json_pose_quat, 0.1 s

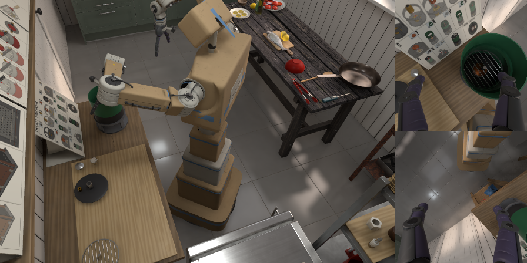R 370 -175 1237, 0 0 -100, 0 100 0, 126, tips 0 -74 146, 0 74 147. L 500 274 1154, 51 5 -86, 10 -99 1, 126, tips 0 79 143, 0 -80 143. Base. Camera -332 1029 2148, 24 -60 -77, -92 -39 2
{"right": {"position": [0.370, -0.175, 1.237], "rotation": [0.001, 0.000, -1.000, 0.001], "gripper": 0.126, "thumb": [0.000, -0.074, 0.146], "index": [0.000, 0.074, 0.147]}, "left": {"position": [0.500, 0.274, 1.154], "rotation": [0.011, -0.963, -0.051, -0.263], "gripper": 0.126, "thumb": [0.000, 0.079, 0.143], "index": [0.000, -0.080, 0.143]}, "base": [0.000, 0.000, 0.000]}

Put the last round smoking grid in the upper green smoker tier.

{"right": {"position": [0.370, -0.174, 1.237]}, "left": {"position": [0.474, 0.322, 1.155], "rotation": [0.024, -0.960, -0.097, -0.262], "gripper": 0.125, "thumb": [0.000, 0.071, 0.146], "index": [0.000, -0.068, 0.147]}}
